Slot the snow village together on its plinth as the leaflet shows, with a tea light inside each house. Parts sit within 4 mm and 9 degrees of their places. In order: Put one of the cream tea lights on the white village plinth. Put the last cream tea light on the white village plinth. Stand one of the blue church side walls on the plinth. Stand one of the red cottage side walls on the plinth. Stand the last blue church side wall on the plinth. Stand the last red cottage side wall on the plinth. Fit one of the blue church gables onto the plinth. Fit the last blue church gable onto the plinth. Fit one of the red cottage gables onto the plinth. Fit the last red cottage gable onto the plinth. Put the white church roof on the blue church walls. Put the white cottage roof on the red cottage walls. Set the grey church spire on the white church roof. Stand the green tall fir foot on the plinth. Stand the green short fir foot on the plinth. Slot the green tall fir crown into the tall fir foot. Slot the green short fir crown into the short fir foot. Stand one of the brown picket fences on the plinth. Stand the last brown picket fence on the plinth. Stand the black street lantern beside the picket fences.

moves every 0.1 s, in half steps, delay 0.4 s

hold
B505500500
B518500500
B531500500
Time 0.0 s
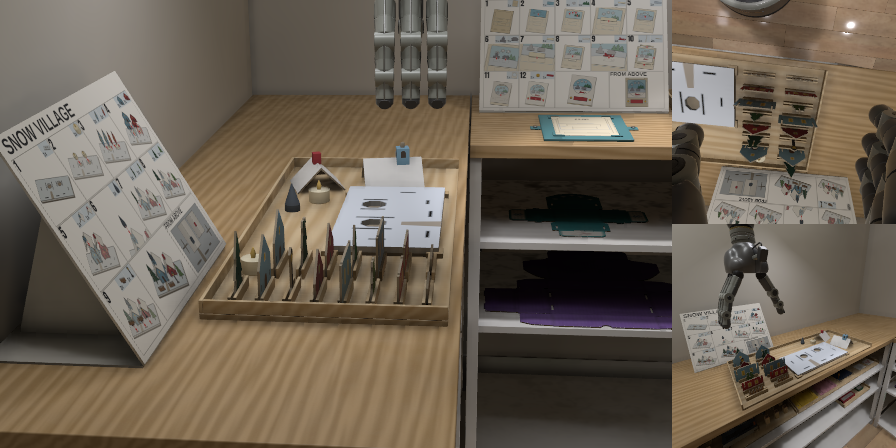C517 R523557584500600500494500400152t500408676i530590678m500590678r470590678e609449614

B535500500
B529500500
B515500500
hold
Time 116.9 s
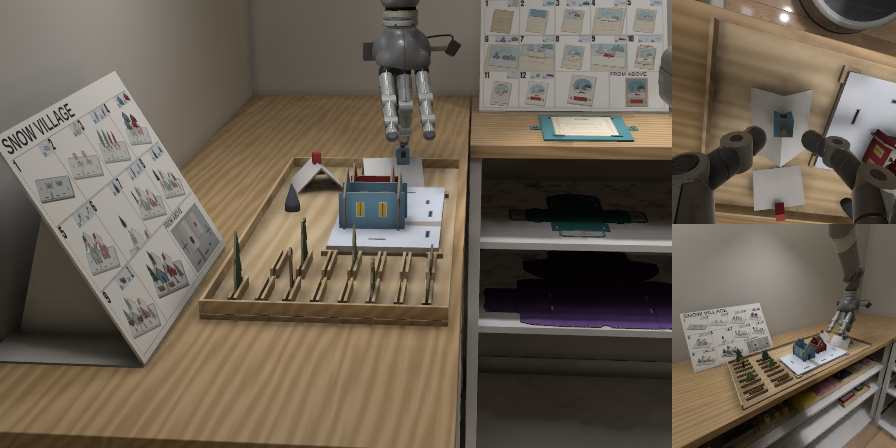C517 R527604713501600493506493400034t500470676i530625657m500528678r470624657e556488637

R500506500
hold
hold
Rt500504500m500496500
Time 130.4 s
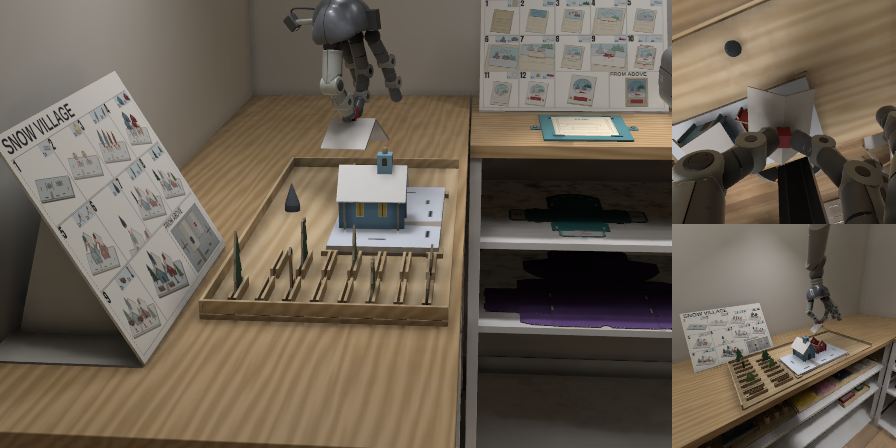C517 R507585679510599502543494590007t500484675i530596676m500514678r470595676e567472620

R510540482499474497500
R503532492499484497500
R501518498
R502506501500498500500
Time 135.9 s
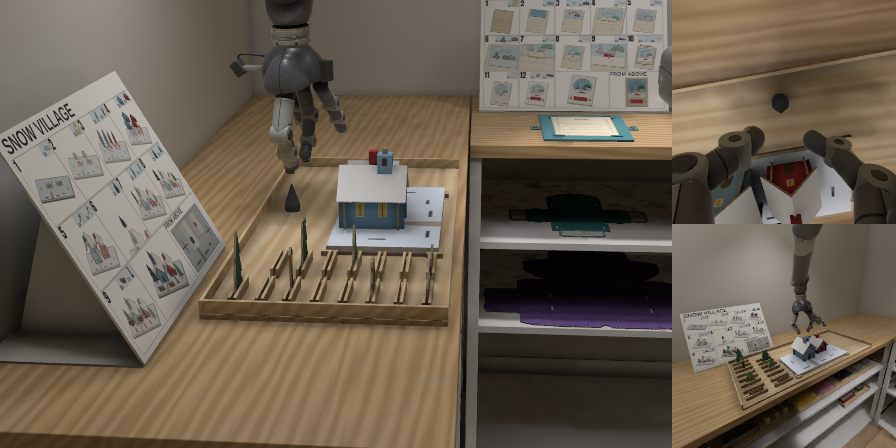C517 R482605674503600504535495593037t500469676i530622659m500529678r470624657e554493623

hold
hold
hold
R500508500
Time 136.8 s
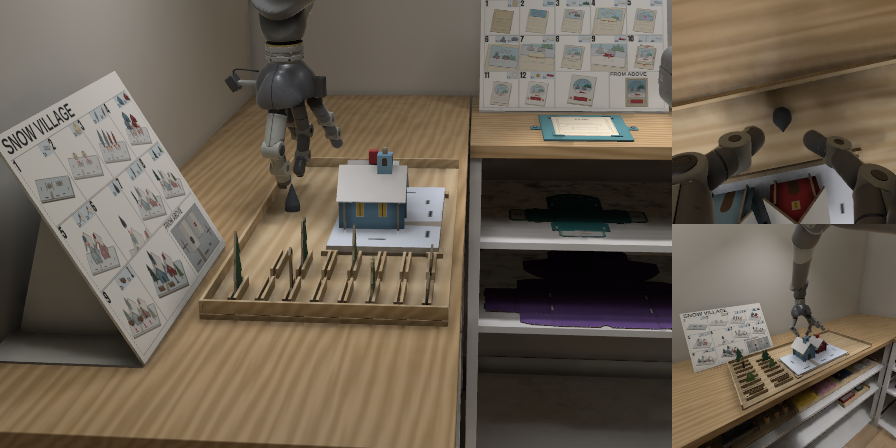C517 R480610674502600504537495593037t500469676i530622659m500529678r470624657e552496624

R500526500
R500516500
R500508500
R500502500
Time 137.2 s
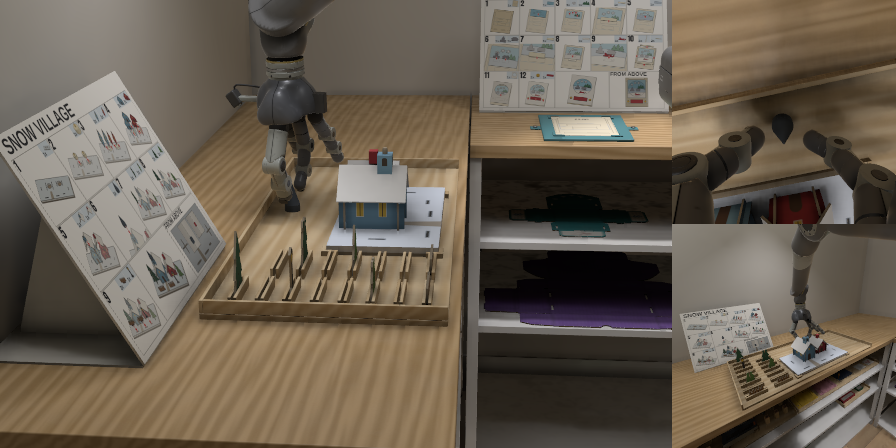C517 R480617674502600504537495593037t500469676i530622659m500529678r470624657e551500624

hold
hold
hold
hold
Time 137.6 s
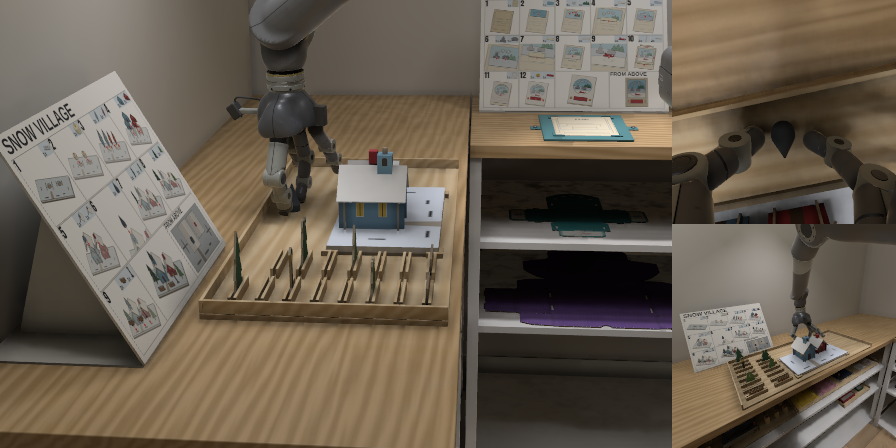C517 R480620675502600504537495593037t500469676i530622659m500529678r470624657e550501624

R500498500
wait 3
Rt500504500i500502498m500494500
hold
Rt500504500
Rt500504500i500503497m500494499
Rt500504500m500494500
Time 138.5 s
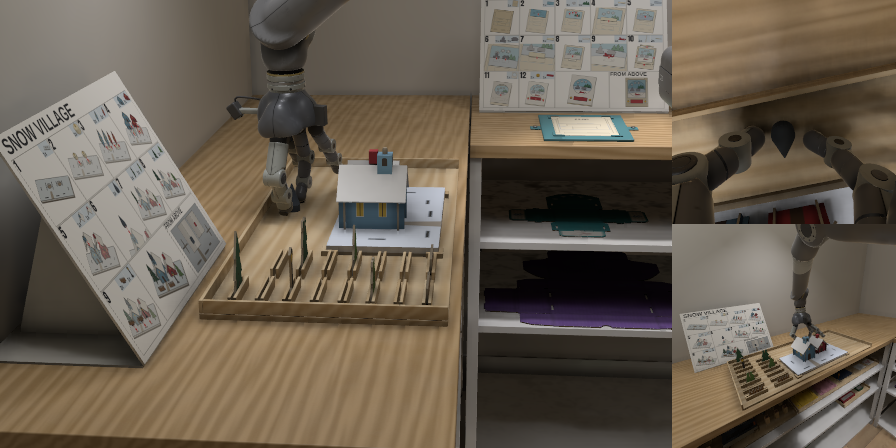C517 R480620674502600504537495593037t500469676i530622659m500529678r470624657e550501624

Rt500504500
Rt500504500m500495500
Rt500501500m500499500
Rt500510497i500502498m500484494r500497502
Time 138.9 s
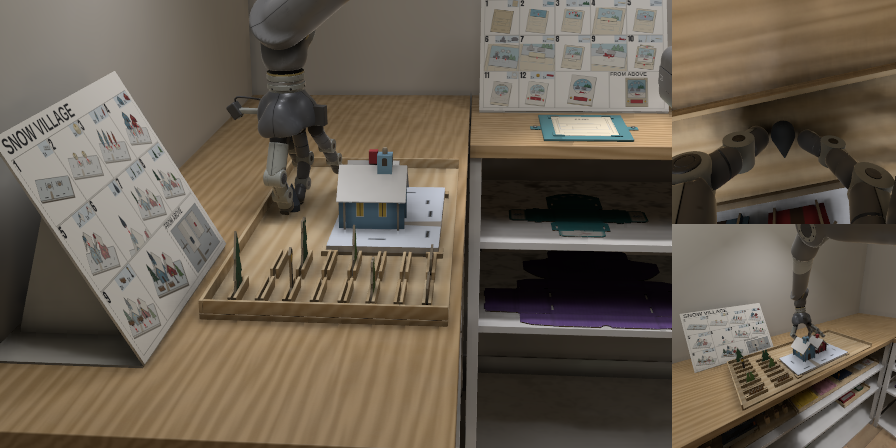C517 R480620674502600504537495593025t500474676i530621660m500522678r470624657e550501624

Rt500520492i500499501m500468484r500494505
Rt500529486i500495504m500457474r500492506
Ri500493506m500459475r500492506
R500494500t500529486i500492506m500459475r500492506
R500482500500504500500i500493505m500459476r500492505
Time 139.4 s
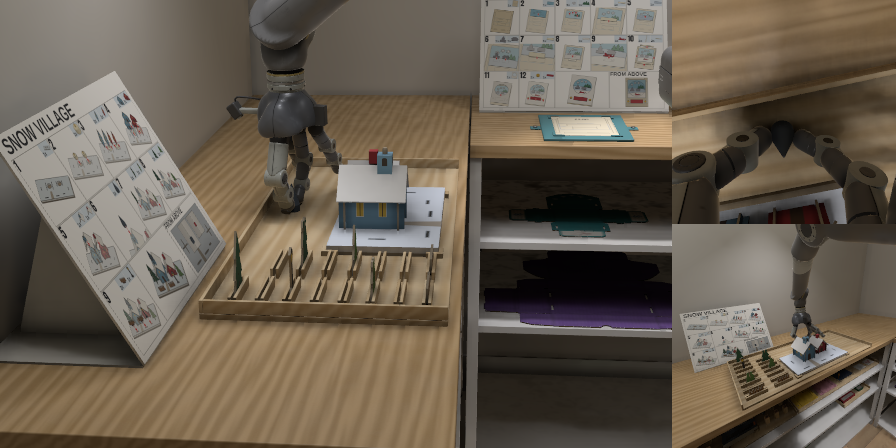C517 R480620674502600504537495593017t500477676i530620661m500517678r470622658e550501624

R504468498500510500500i500495503r500492505
R509454494500518500500r500492505
R516444487500526500500i500501499r500493504
R525434478500532500500r500493504
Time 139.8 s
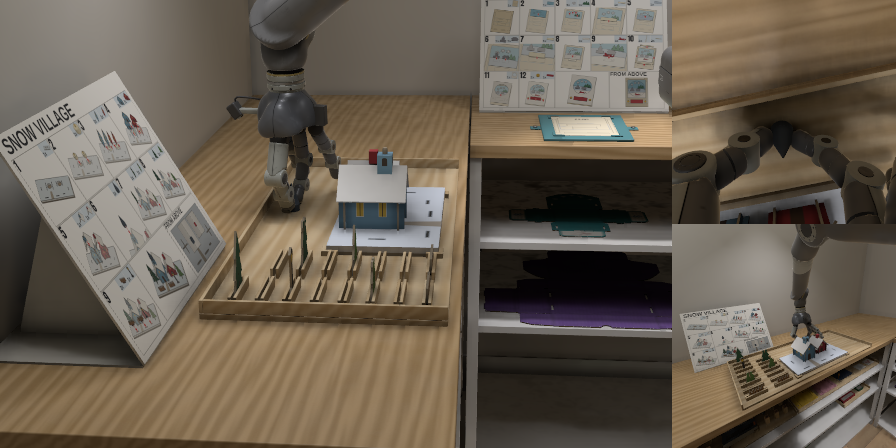C517 R480619674502600504537495593015t500478675i530611668m500516677r470613666e550500624

R535432470500534500500r500493504
R543436466500536500500
R546440464501536498500r500495503
R549444461499534497500r500495503
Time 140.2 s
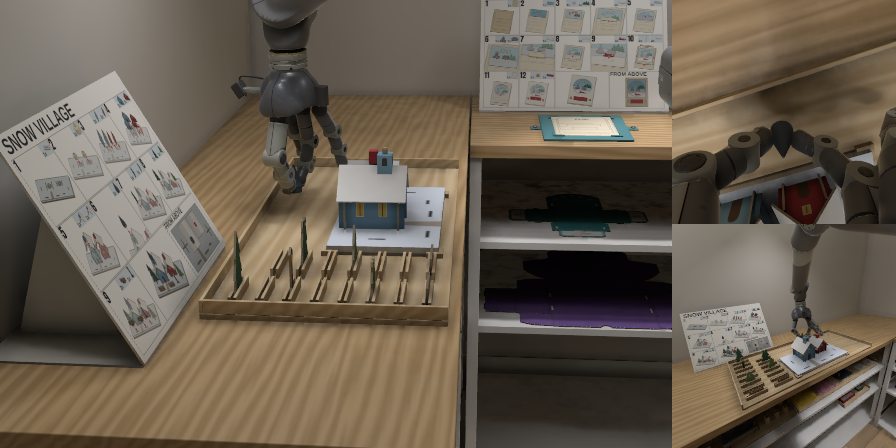C517 R483609672502600504552496585015t500478675i530603673m500516677r470604671e554491620

R550448459499534497500
R553450458499536497500
R554452457499536497500
R555456455499536497500
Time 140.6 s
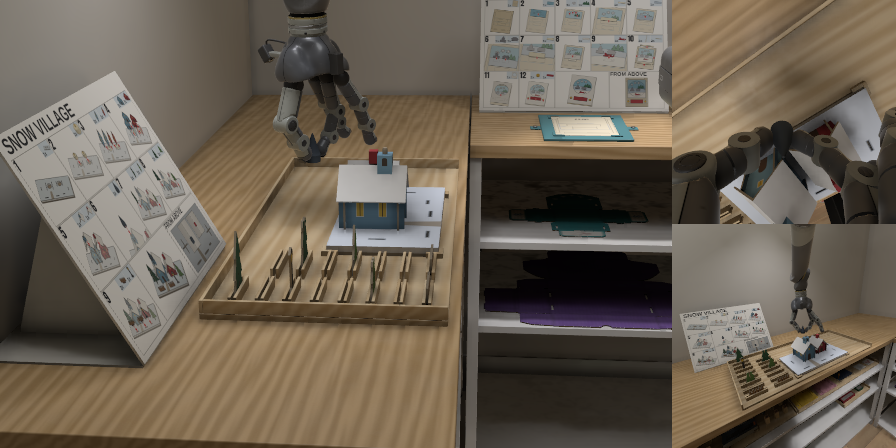C517 R492595665502600503573496568015t500478675i530603673m500516677r470597675e563478611

R557464452499536497500
R560474451501534498500
R553494458501530498500
R538520470498526499500
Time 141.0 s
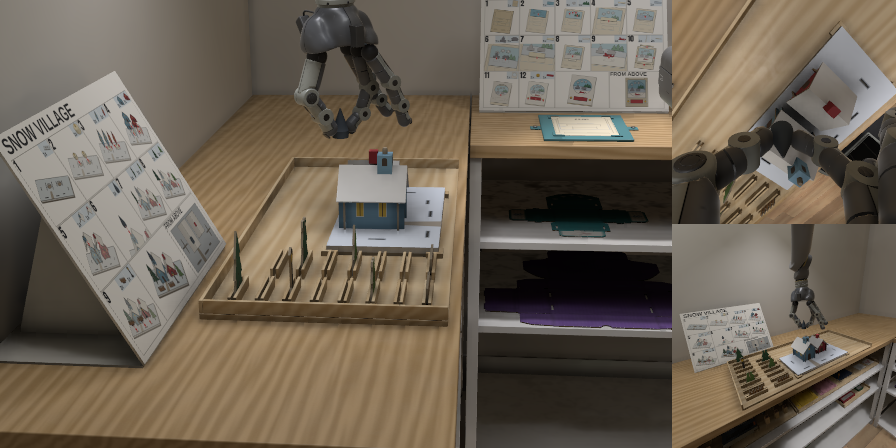C517 R504584655503600502589496546015t500478675i530603673m500516677r470594677e575468603

R518532484498520499500
R506530495499512497500
R503520499501506498500
hold
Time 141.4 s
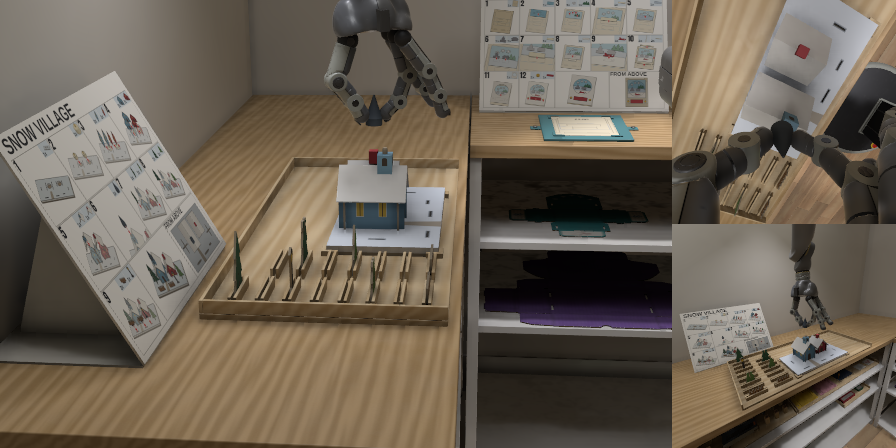C517 R516580645504600501597496523015t500478675i530603673m500516677r470594677e584462596

hold
hold
R498504499
R498508499498500499500
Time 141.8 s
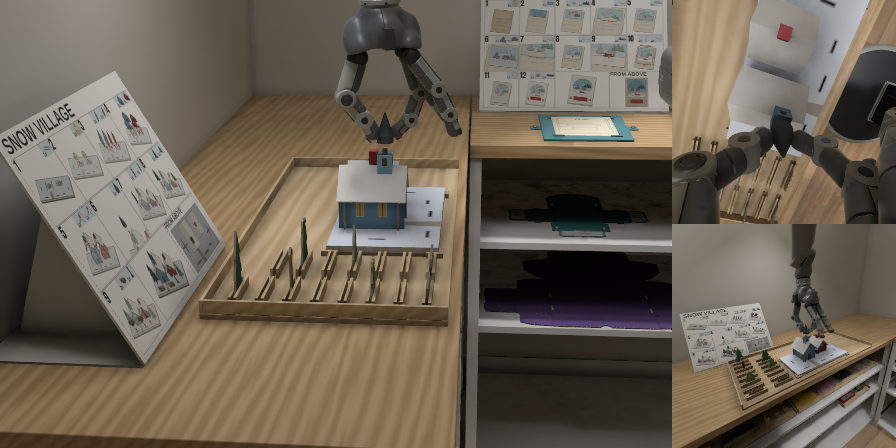C517 R517586644504600501599495514015t500478675i530603673m500516677r470594677e582464595

R500508500
R500508500
R501510498
R500510500
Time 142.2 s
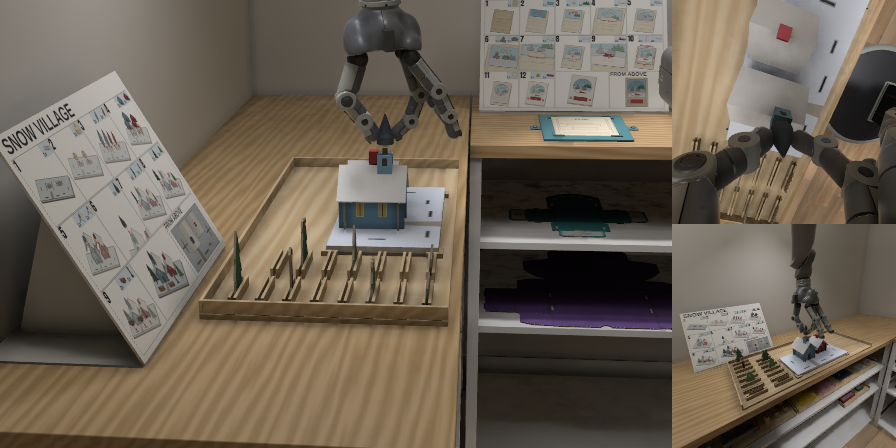C517 R517586644505600501599495514015t500478675i530603673m500516677r470594677e582464595

R502510501
R500510500
R500506500
hold
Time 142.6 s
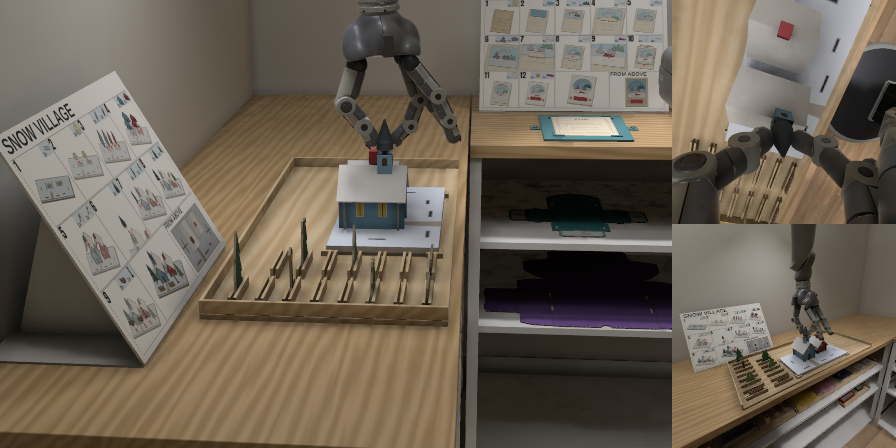C517 R517589644505600500599495514015t500478675i530603673m500516677r470594677e580465595

hold
Rt500515494i500503498m500477490
R500502500t500501500i500501500m500499500
Rt500498500m500501500
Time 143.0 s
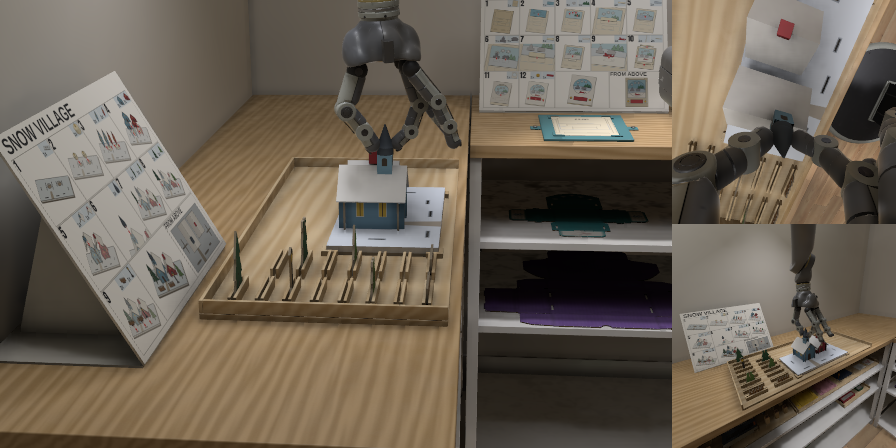C517 R517590644505600500599495514015t500478675i530603673m500516677r470594677e580466595

Rt500497500m500502500
R500502500t500496500m500503500
Rt500493500i500506496m500509500r500509496
Rt500492500i500513491m500510500r500517491
Rt500496500i500516488m500507500r500517490
Rt500499500i500514489m500502500r500515490
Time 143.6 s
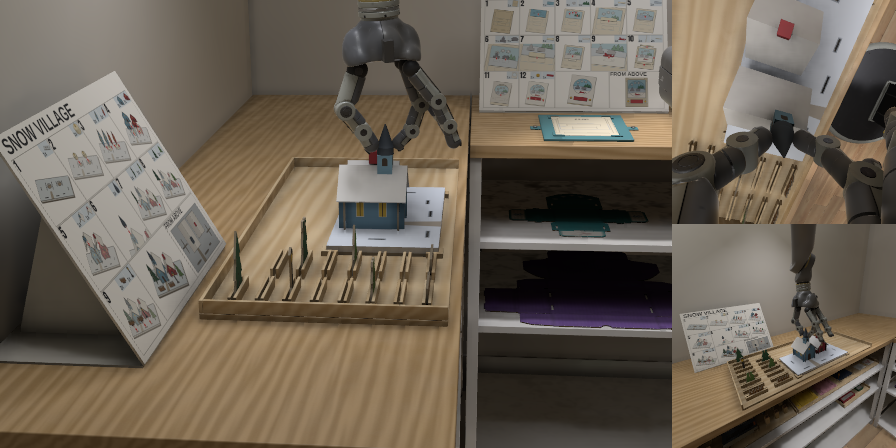C517 R517590644505600500599495514021t500475675i530603673m500519678r470594677e580466595

Ri500510492r500513490
Ri500506495r500512491
Rr500508493
Ri500501499r500505496
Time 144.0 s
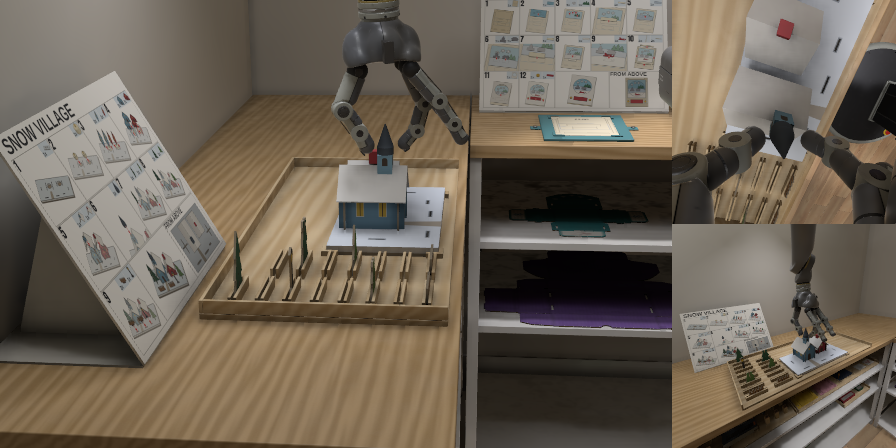C517 R517590644505600500599495514036t500469675i530616664m500528678r470610668e580466595

Ri500502498
hold
hold
R500488500t500507500i500502498m500492500
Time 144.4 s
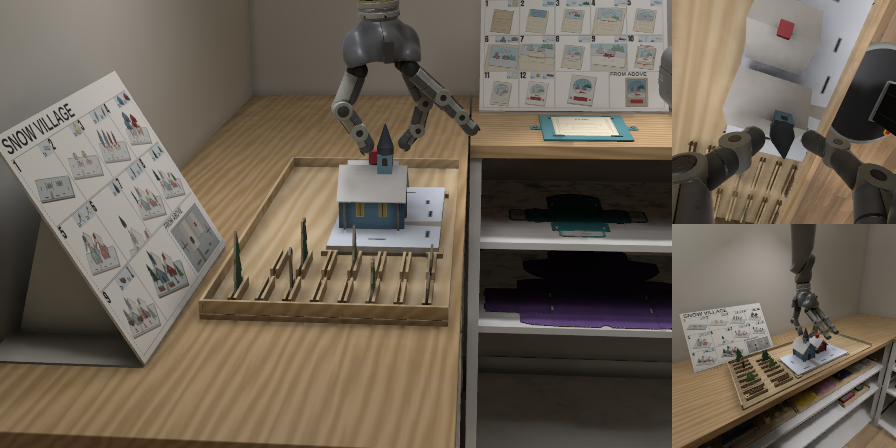C517 R517590644505600500599495514035t500469675i530623659m500528678r470623658e580466595

R500476500t500511500m500489500
R498460496504502501500
R492452487509504501500t500506499i500501499m500490497r500499501
R475454461511508502500t500501500i500503497m500498500r500499500
R460466441515510503500t500504499i500502498m500492498r500499501
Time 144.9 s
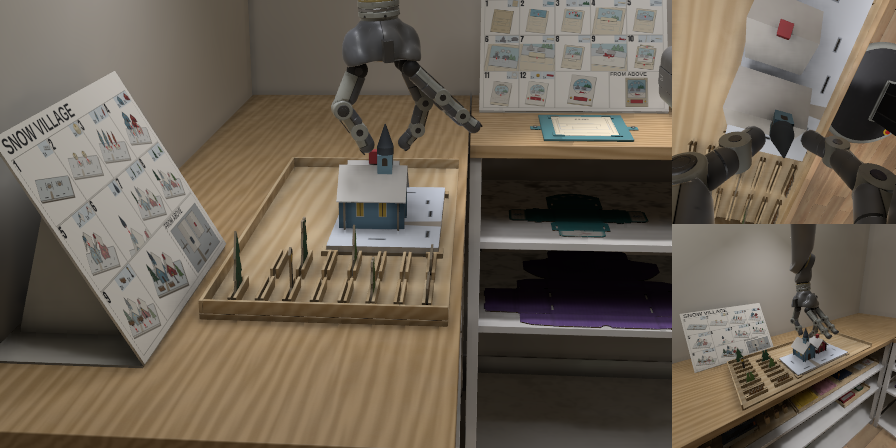C517 R517588644505600500599495514029t500472675i530622659m500524678r470625657e581465595

R449488426518510502500t500513495i500499501m500480492r500497503
R443506417518510502500t500501500i500503497m500499500r500503497
R441520416518510502500t500498502i500505496m500508503
R443528417518510502500
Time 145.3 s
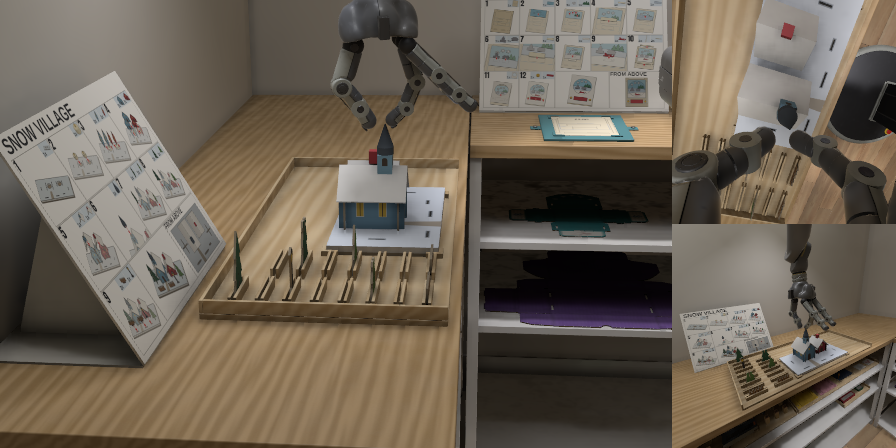C517 R513579639503600507599496509013t500479675i530621660m500515677r470623659e587464588

R446536420518510502500
R447544422517510504500i500501499
R453554434517510504500
R464558446515510503500
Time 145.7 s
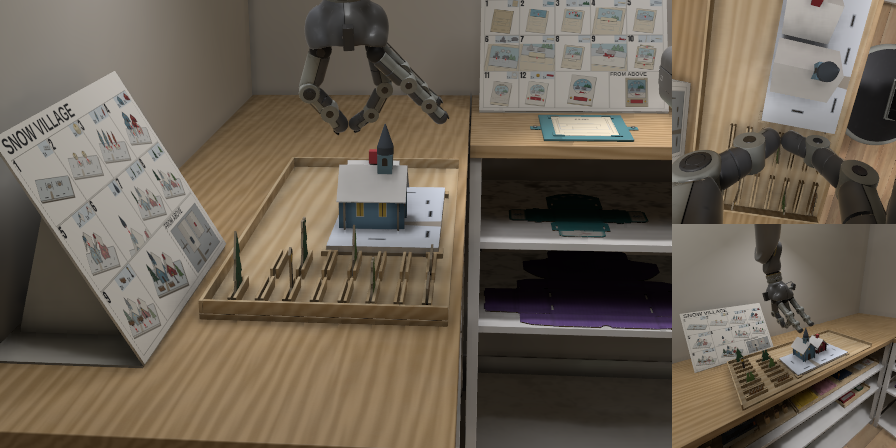C517 R501580621503598520600497501007t500482675i530623659m500513677r470624658e584476575

R476558464512508501500
R486552481509506501500
R493538493506502502500
R497524498
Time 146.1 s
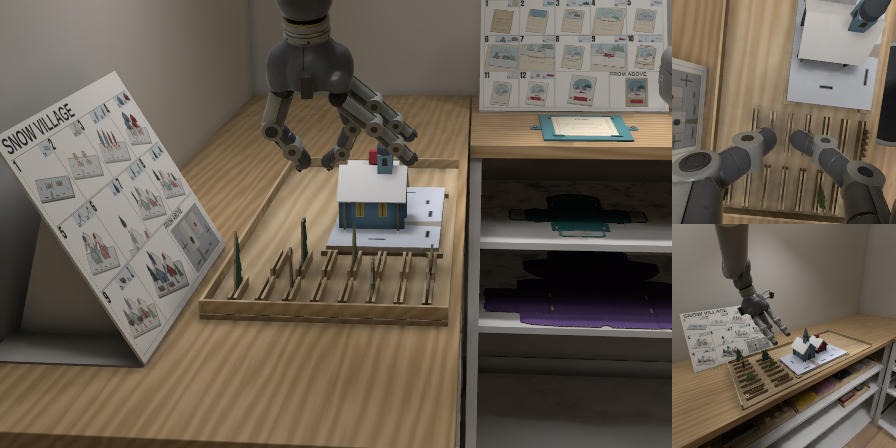C517 R490590606504594533600499492013t500481676i530625657m500516678r470625657e579494566

R500512500500500500500
hold
hold
hold
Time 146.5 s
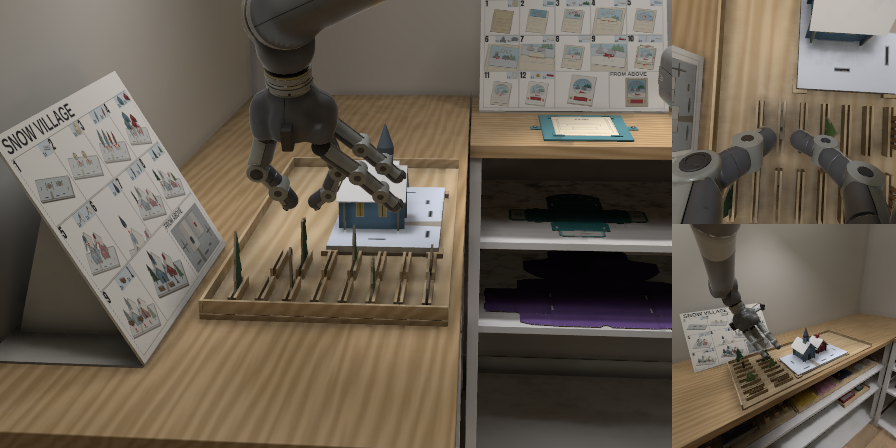C517 R487600602505592539599500488013t500481676i530625657m500516678r470625657e576502564

R500506500t500502499m500498499r500500501
R499514502t500506498i500496503m500491497r500496504
R499522502t500503499i500499500m500497499r500499501
R499524502t500507498i500496504m500490497r500497503
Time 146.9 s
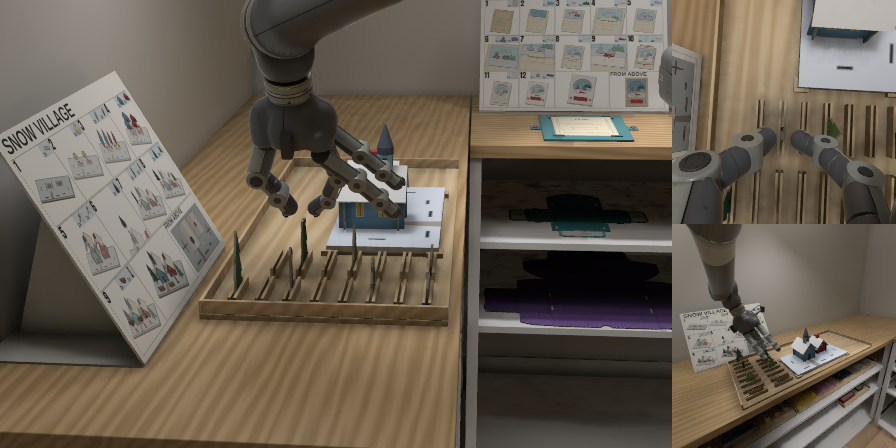C517 R487601602505592539599500488013t500481676i530625657m500516678r470625657e576503564

R500522500t500498501i500503498m500504502r500502498
R500516500t500498501
Rt500497502m500506503
R500502500m500503501
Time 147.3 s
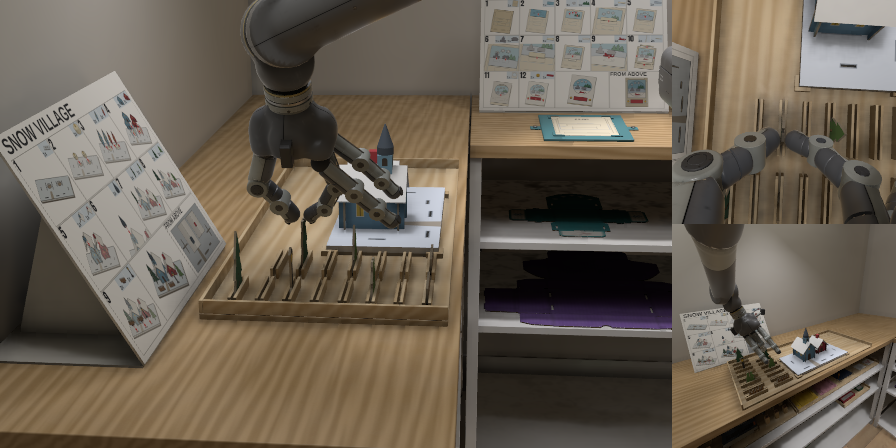C517 R487606602505592539599499488003t500484675i530623658m500511676r470622659e575505564

Rm500501500
hold
hold
Rt500505500m500496500
